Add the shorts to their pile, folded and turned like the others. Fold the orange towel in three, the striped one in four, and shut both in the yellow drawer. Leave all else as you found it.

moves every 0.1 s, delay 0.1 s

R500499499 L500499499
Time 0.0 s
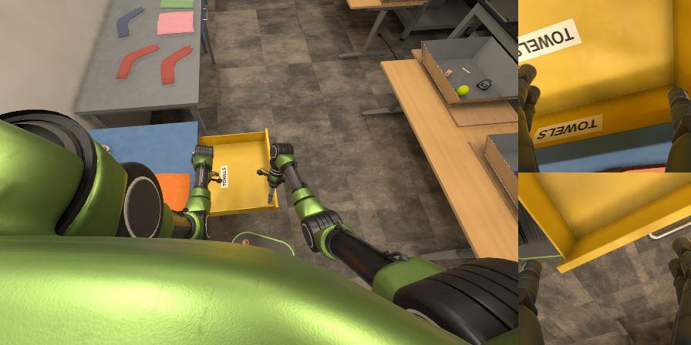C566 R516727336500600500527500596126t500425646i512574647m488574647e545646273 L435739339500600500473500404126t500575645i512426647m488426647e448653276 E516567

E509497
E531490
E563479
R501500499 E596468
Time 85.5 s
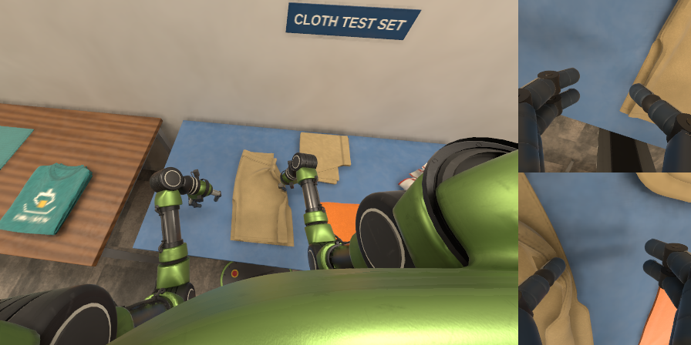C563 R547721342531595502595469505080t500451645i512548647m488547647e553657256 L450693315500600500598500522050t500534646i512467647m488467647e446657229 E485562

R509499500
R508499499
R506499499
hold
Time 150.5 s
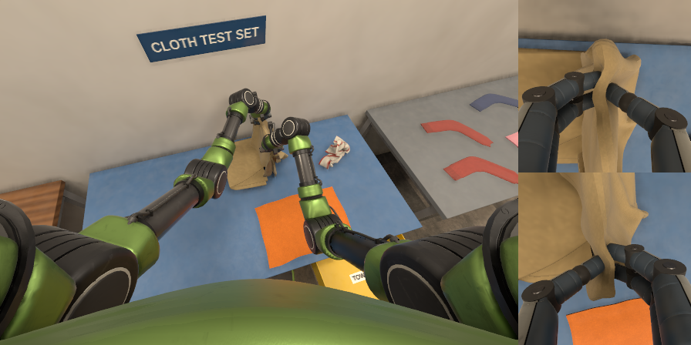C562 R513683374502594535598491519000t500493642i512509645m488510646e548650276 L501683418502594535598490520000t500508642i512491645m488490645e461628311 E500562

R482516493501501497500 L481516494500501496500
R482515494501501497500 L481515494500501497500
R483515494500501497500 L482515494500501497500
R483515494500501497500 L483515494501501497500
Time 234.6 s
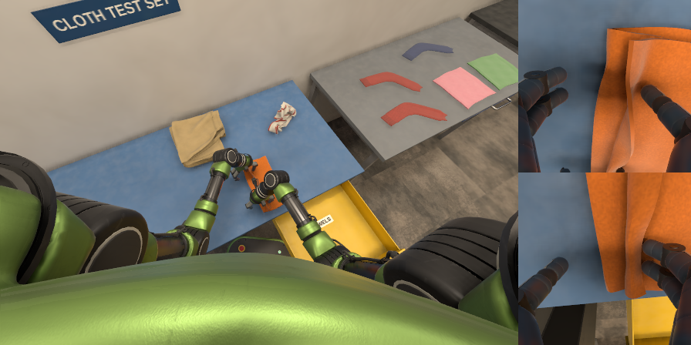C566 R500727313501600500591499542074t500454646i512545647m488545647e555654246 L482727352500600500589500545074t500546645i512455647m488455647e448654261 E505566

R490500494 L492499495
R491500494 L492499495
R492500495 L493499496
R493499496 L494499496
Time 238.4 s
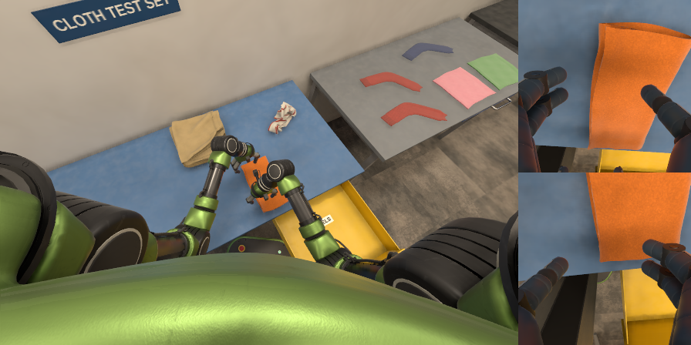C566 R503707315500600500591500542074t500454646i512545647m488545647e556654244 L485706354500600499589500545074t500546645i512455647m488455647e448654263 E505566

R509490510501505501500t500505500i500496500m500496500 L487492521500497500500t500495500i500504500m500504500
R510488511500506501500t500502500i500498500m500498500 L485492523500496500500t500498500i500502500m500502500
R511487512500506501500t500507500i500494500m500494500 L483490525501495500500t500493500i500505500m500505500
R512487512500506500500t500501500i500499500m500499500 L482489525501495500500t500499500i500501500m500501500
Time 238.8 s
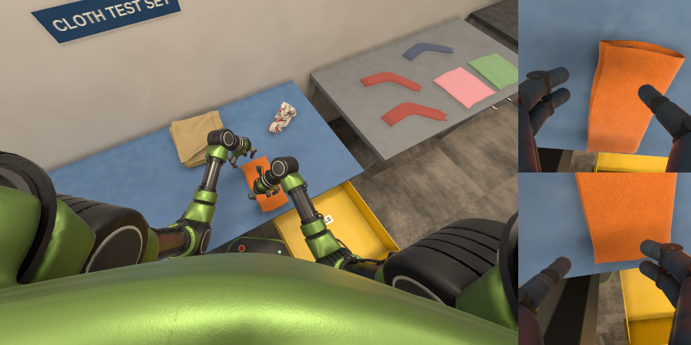C566 R506703318499600500593500536068t500457646i512542647m488543647e556654245 L480704362500600499587500549068t500543646i512458647m488458647e449653268 E505566

R513487512500506500500t500499500 L480488526500495500500t500501500
R514486512501507500500t500498500i500501500m500501500 L478488526500495500500t500501500i500500499
R515485512501507500500t500499500m500499500 L476487528500495500500i500501500
R515485512501507500500t500501500i500499500m500499500 L475487528500495501500m500501500
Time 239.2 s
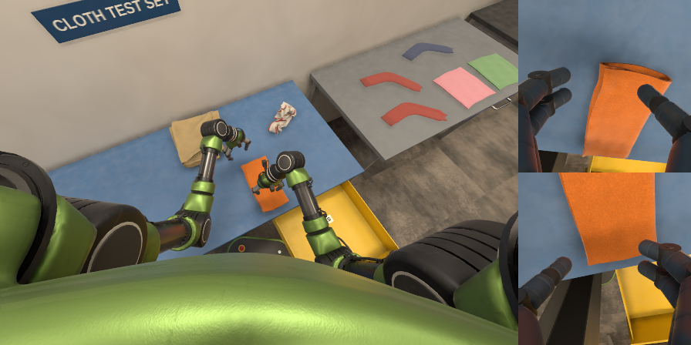C566 R510699323499600501596501529067t500457646i512541647m488541647e556654246 L473700370501600499584500554067t500542646i512459646m488459647e449652276 E505566

R516485512500507500500t500505500i500496500m500496500 L473485528501495501500t500496500i500503500m500504500
R517485512500507500500t500502500i500498500m500498500 L471484527501494501500t500499500i500501500m500501500
R518484512500508500500t500506499i500495500m500495500 L470483527500494500500t500495500i500504500m500504500
R518484511501508500500t500501500i500499500m500499500 L469483527500494500500t500499500i500501500m500501500
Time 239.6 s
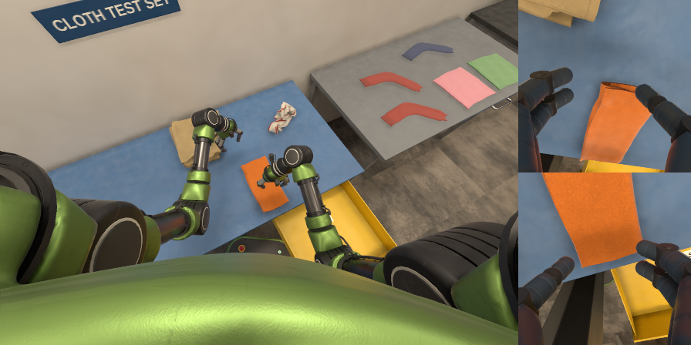C566 R516694327499600501598501521061t500461646i512539647m488539647e555654247 L464696380500600500581500559062t500540646i512461646m488461647e447649283 E505566

R519484510501508500500t500499500 L467482526500494500500
R519484510501507500500t500499500 L466481525500494500500i500501500m500501500
R520484510501508500500 L464480524500494500500
R520484509500508500500t500501500i500499500m500499500 L463480523501494500500t500499500
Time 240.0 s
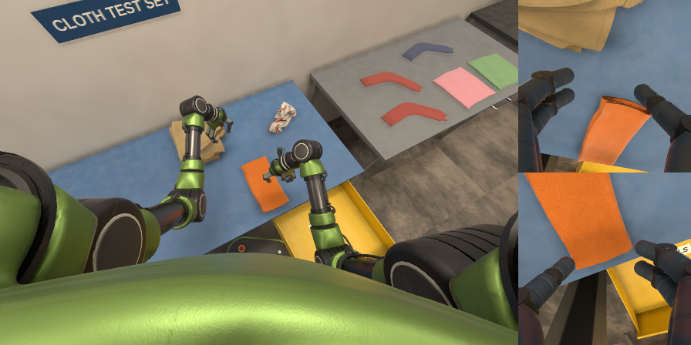C566 R522689330499600502599501512060t500461645i512538647m488538647e555654249 L453690388501600499576500564060t500539646i512462647m488462647e444646292 E505566

R521484509500508500500t500505500i500496500m500496500 L463480522501494501500t500495500i500503500m500503500
R521484508501507500500t500502500i500498500m500498500 L462479520500494501500t500498500i500502500m500502500
R521484508501507500500t500506499i500495499m500495499 L461478519500494501500t500494499i500505499m500505499
R521485506501507500500t500501500i500499500m500499500 L461478518500494500500t500499500i500501500m500501500
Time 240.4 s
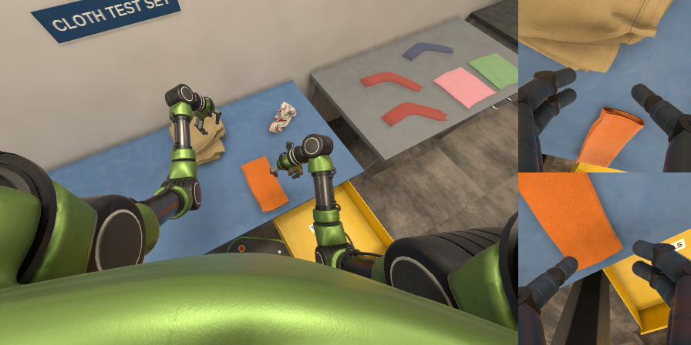C566 R529684333498600503600501504054t500464645i512535646m488535646e556654250 L441684396500600500572500570054t500536645i512465646m488464647e440642299 E505566

R521485506500508500500t500499500 L461478516500495500500t500501500
R521486505500508500500t500499500 L461478515500495500500t500501500i500500501m500500501
R520485505501507500500t500499500 L461478513501495501500m500501500
R520486504501507500500 L462478512501495501500m500501500
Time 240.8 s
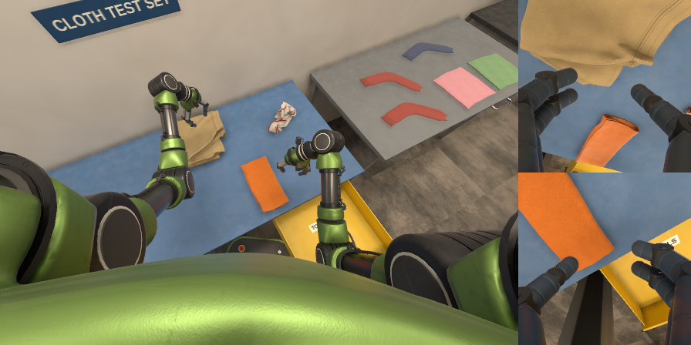C566 R535679336498600503600502495053t500465645i512535647m488535647e556654252 L428677401501600500568500574053t500535645i512465647m488465647e435638305 E505566

R519486503501506500500t500504500i500496500m500496500 L462479510500495501500t500495499i500503499m500504499
R519487503500507499500t500501500i500498500m500498500 L464479508500495500500t500500501i500501500m500501500
R518487502500506499500t500506499i500496499m500496499 L464479507500495500500t500496500i500504500m500503500
R518488502500506499500t500499500i500501500m500501500 L466480506500495500500t500501500i500500501m500499500
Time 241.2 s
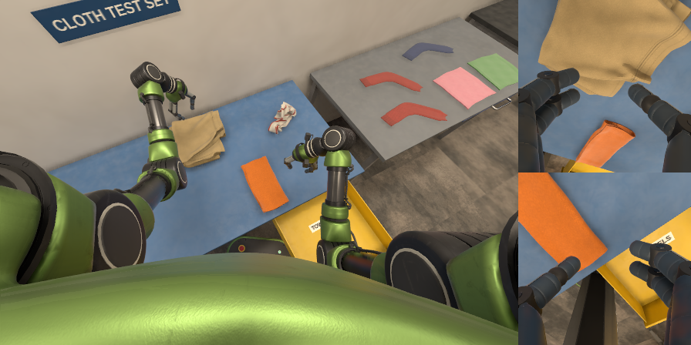C566 R541675337499600504599501488048t500467645i512533646m488532646e557654253 L416670404500600500563500577049t500534645i512467647m488467647e429634310 E505566

R517489501501505500500i500501500m500501500 L467481505500495501500t500501500i500499500
R516490500501505500500 L470482503500496501500i500499500m500499500
R511493499 L480487501
R507496499500502500500 L489492500
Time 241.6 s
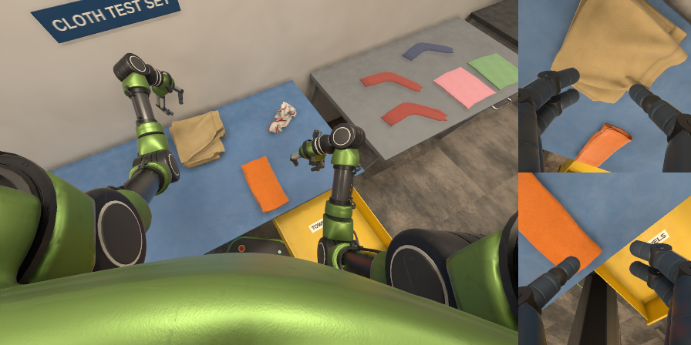C566 R547672337499600505598502482050t500466645i512533646m488533646e557653254 L406665406500600500560500580050t500534645i512467647m488467646e425630313 E505566

hold
hold
hold
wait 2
L502498499
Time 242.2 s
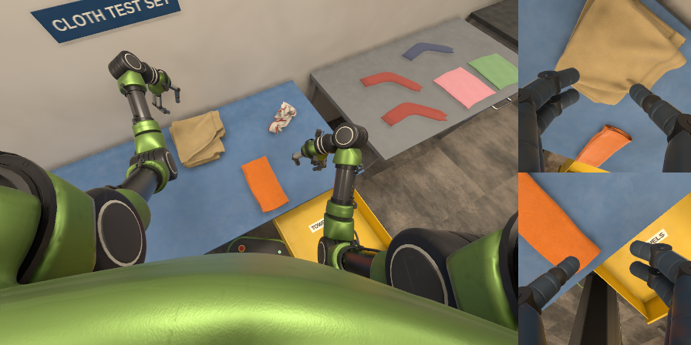C566 R547672337499600504598501482050t500466645i512533646m488533646e557653254 L405664406500600500559500580050t500534645i512467647m488467646e424629313 E505566

hold
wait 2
B501501499
L501499498 B503500493
B507499480
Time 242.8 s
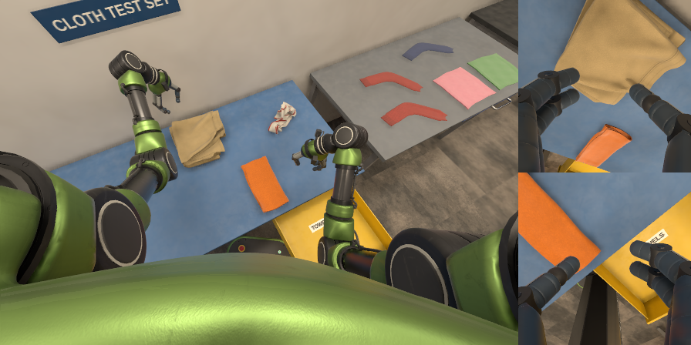C566 R547672337499600504598501482050t500466645i512533646m488533646e557653254 L405664407500600500560500580050t500534645i512467647m488467646e425629314 E505566

B513497466
L503499501500500500500 B518496452
B522494441
L503500501 B525493433
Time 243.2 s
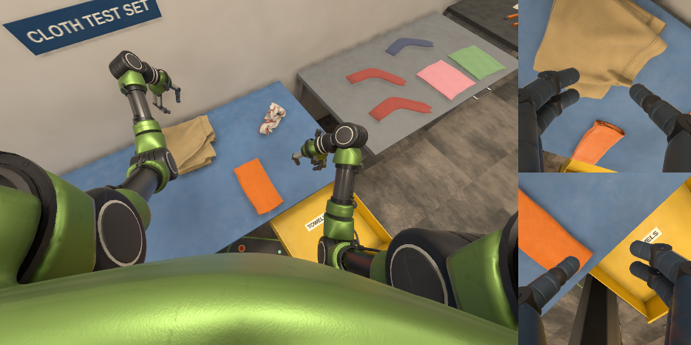C566 R551671337500600505597501478050t500466645i512533646m488533646e558653253 L412663412500600500563500578050t500534645i512467647m488467646e430629322 E505566

B527493427
B528493424
R500499497 B528493424
B527493428
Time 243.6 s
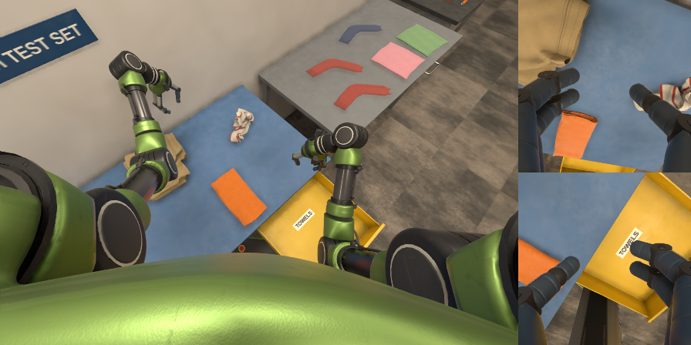C566 R552672334500600504597501476050t500466645i512533646m488533646e559654250 L415664411500600500564500577050t500534645i512467647m488467646e431630320 E505566

L501498498 B524494434
B521495443
B517496454
B512497468
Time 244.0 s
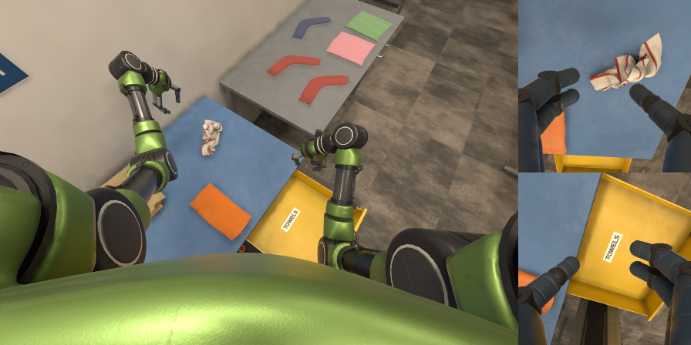C566 R553673335499600504598502478050t500466645i512533646m488533646e560654251 L414665410500600500563500578050t500534645i512467647m488467646e431631317 E505566

B506498482
hold
hold
hold
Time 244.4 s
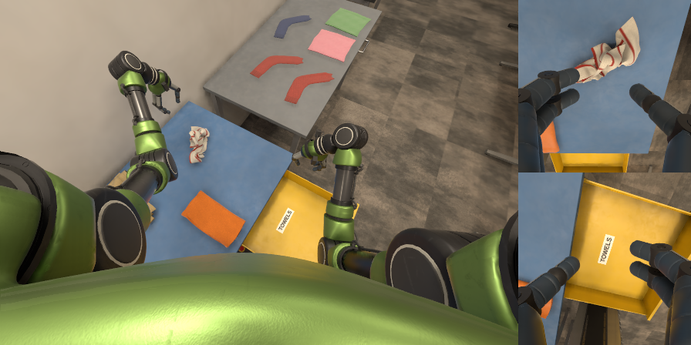C566 R544672333499600504599502483050t500466645i512533646m488533646e556654249 L402665399500600500558500581050t500534645i512467647m488467646e422630307 E505566

hold
hold
hold
hold
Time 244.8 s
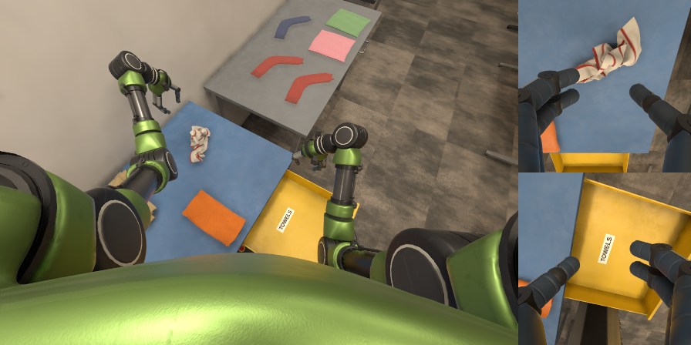C566 R544671335499600504598501482050t500466645i512533646m488533646e555653252 L402664404500600500559500580050t500534645i512467647m488467646e422629311 E505566

hold
hold
hold
hold
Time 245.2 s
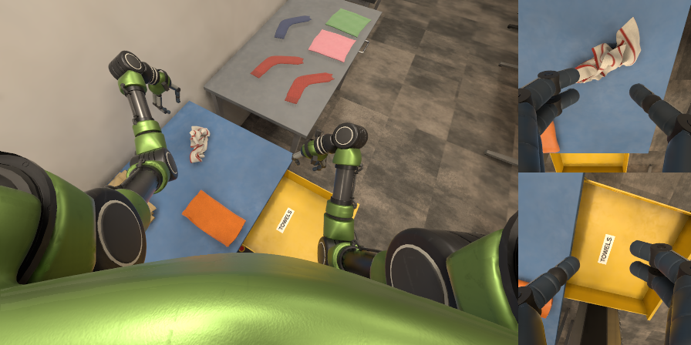C566 R545672334499600504599501483050t500466645i512533646m488533646e556654250 L402665400500600500558500581050t500534645i512467647m488467646e422630308 E505566

hold
hold
R501501499 L501501499
R501506498e500507501 L501506498e500506501
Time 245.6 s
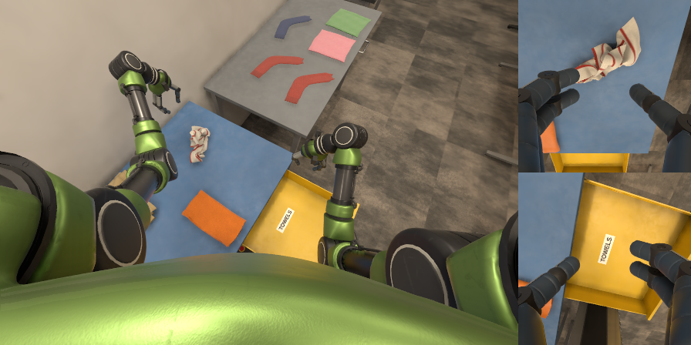C566 R545673334499600504599501483050t500466645i512533646m488533646e556654250 L402665401500600500558500581050t500534645i512467647m488467646e422630308 E505566

R501515498e500515501 L501514498e500515501
R500524499e500523501 L501523498e500523501
R500531499e500527500 L500530499e500526500
R500533499e500528499 L500532499e500527500
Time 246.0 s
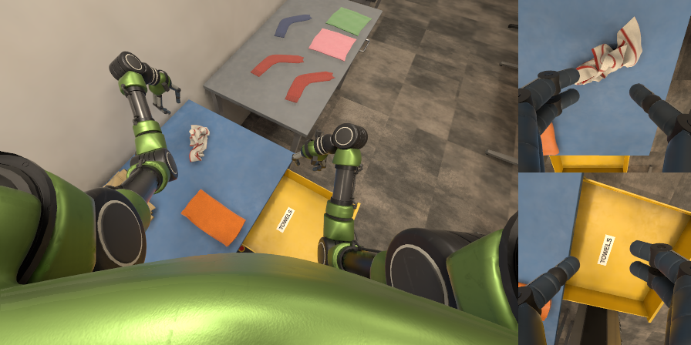C566 R549678332499600504598501483050t500466645i512533646m488533646e560660248 L407670399500600500559500581050t500534645i512467647m488467646e427637306 E505566

R501531499e500528500 L500530499e500527501
R501528499e500528501 L501528499e500527501
R501526499e500528502 L501526499e500527501
R501527499e500528502 L501527499e500527501
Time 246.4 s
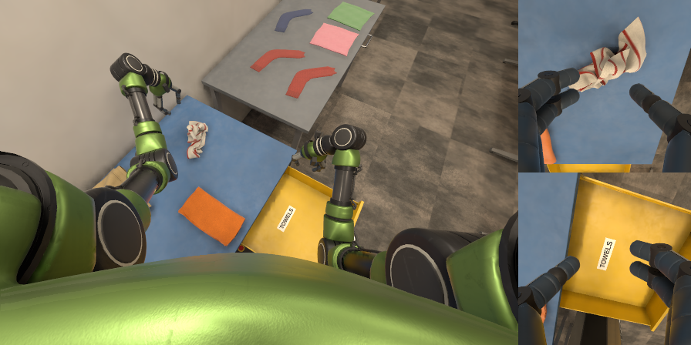C566 R545675331499600504598501481050t500466645i512533646m488533646e554656247 L403668401500600500560500580050t500534645i512467647m488467646e422633307 E505566

R500527499e500528502 L501526499e500527501
R500527499e500528502 L501526499e500527501
R500523499e500528503 L501522499e500526502
R501515499e500522504 L501515499e499520502
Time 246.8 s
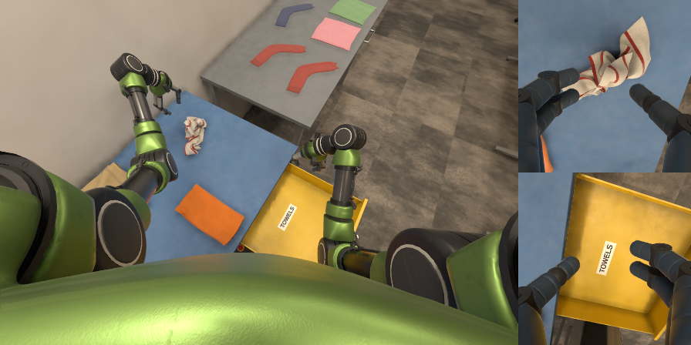C566 R549681336499600504598501482050t500466645i512533646m488533646e559662252 L407674404500600500559500581050t500534645i512467647m488467646e426639311 E505566

hold
L500501499
hold
hold
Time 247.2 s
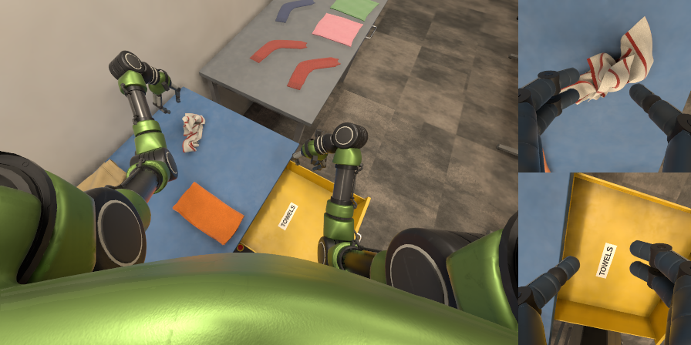C567 R549675330499600505598501482050t500466645i512533646m488533646e560657247 L407667398500600500559500581050t500534645i512467647m488467646e426633305 E505566

E508494
E529479
E552462
E562455
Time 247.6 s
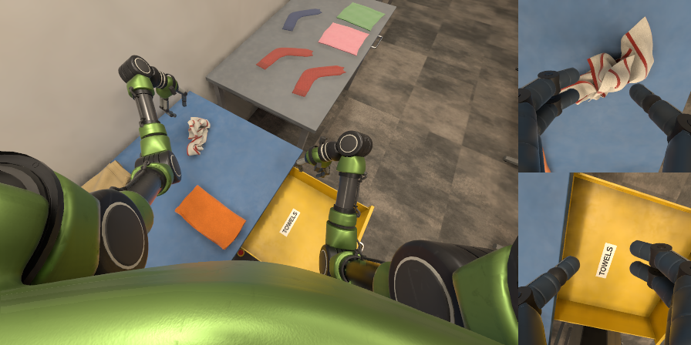C565 R552675329499600504598501479050t500466645i512533646m488533646e560657245 L412668401500600500562500579050t500534645i512467647m488467646e429633308 E510562

E549464
hold
hold
hold
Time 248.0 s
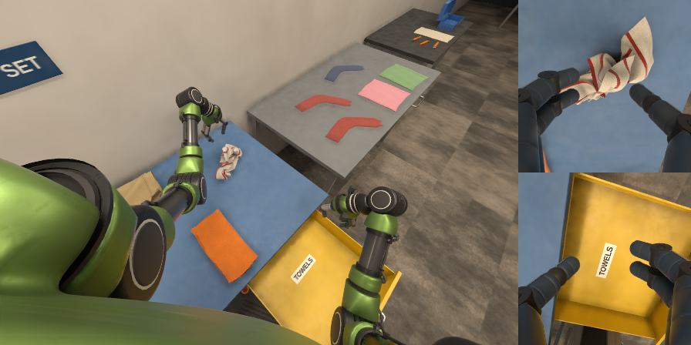C556 R569674317501600504590501457050t500466645i512533646m488533646e557656234 L449667420500600500578500563050t500534645i512467647m488467646e444632325 E520555

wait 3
R500500499
R500504499e500504501 L501503498e500504501
R500512499e500512501 L501511498e500511501
R500520499e500520501 L500520498e500520501
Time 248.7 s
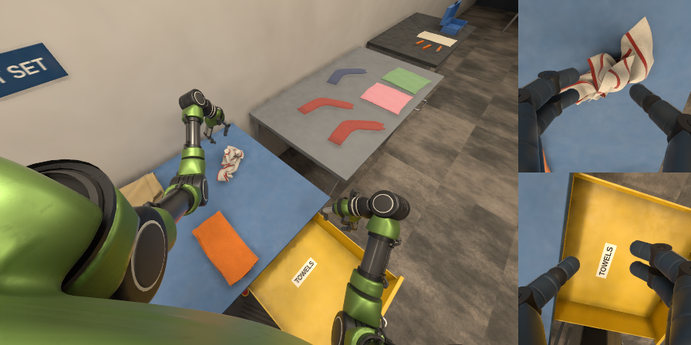C555 R570675316501600504590501456050t500466645i512533646m488533646e557657233 L451667420500600500579500561050t500534645i512467647m488467646e445633325 E520555

R500525499e500525501 L500525499e500525501
R500525499e501526502 L500524499e500525502
R500518499e501520502 L500517499e500519502
hold
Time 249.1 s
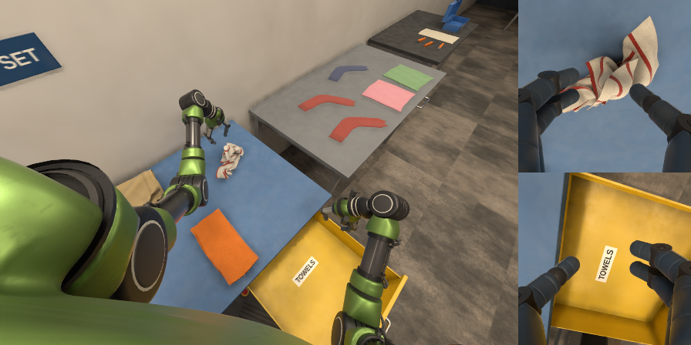C555 R571676317500600504591501458050t500466645i512533646m488533646e561659234 L451669419500600500578500563050t500534645i512467647m488467646e446635324 E520555

hold
hold
hold
L502502501t500498500i500502500m500502500
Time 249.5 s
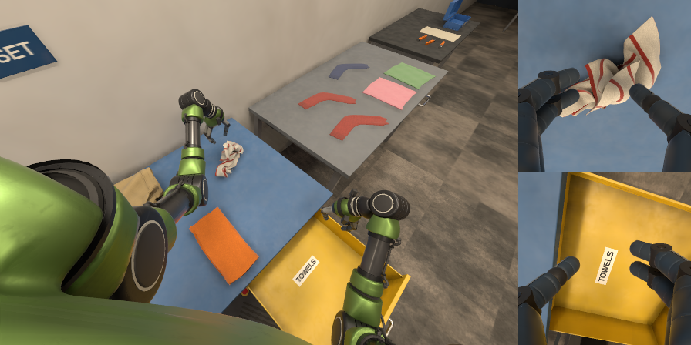C554 R571671319501600504591501458050t500466645i512533646m488533646e560653236 L451663422500600500578500563050t500534645i512467647m488467646e446629327 E520555

L503504504t500493499i500506499m500505499
L504506507t500496499i500504499m500503499
L504506508500501500500t500489498i500509498m500508499
L504507509t500501501i500500501m500500501
